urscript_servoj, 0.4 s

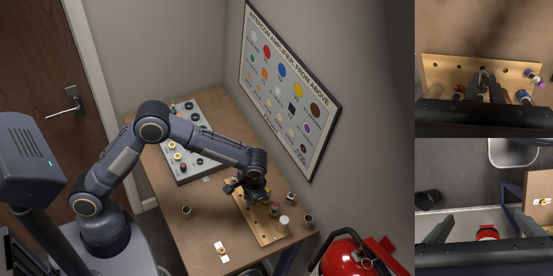R joints -19 -7 -18 107 -22 80 4, 330 -301 222, 0 1 -100, -3 100 0, 110. L joints -25 46 -5 79 -18 63 32, 527 45 77, 1 0 -100, -3 100 0, 17. Torso joints 495. Camera 166 -464 1224, 23 56 -80, 92 -39 0
servoj([-0.3398, -0.1271, -0.3173, 1.8751, -0.3911, 1.4029, 0.0654]) # right
rq_move(0) # right
servoj([-0.4304, 0.8082, -0.0793, 1.3727, -0.3074, 1.1070, 0.5560]) # left
rq_move(215) # left
set_torso([0.495])

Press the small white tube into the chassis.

servoj([-0.4049, 0.6598, -0.0830, 1.3935, -0.3040, 1.2202, 0.4859]) # left
rq_move(255) # left
